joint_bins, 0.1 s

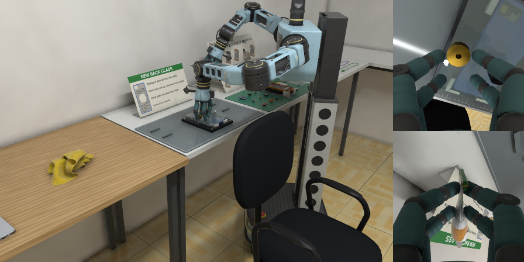R joints 117 53 -118 129 73 -60 -34, 466 -138 152, 44 16 -88, -40 92 -4, 0, tips 18 -4 129, 19 9 129, -19 13 129, -19 -11 130. L joints 76 58 -87 109 -100 84 -51, 448 236 52, 0 0 -100, -22 -98 0, 31, tips 19 24 131, 19 -24 131, -19 -24 131, -19 24 131. Torso joints 663. Base. Camera 301 1733 685, 11 -90 -43, -99 -12 0

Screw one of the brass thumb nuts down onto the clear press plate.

128 128 128 128 128 128 128 0 128 128 128 128 128 128 128 128 128 128 128 128 128 128 128 128 128 128 128 71 128 128 128 128 128 128 128 128 128 128 128 128 128 128 128 128
